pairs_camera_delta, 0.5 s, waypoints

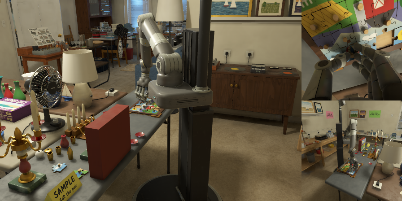R -56 -19 2055, -8 94 32, -70 17 -69, 8, tips 0 -16 175, 30 13 177, 0 16 178, -30 13 177. Base. Camera 722, -2 -94 -34

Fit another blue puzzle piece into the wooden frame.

position x=+0 y=+5 z=+2 grip=+3 thumb thumb_x=+0 thumb_y=-2 thumb_z=+0 index index_x=+0 index_y=+3 index_z=+0 middle middle_x=+0 middle_y=+2 middle_z=+0 ring ring_x=+0 ring_y=+3 ring_z=+0 | base forward=+0 left=+0 turn_left=+0.0
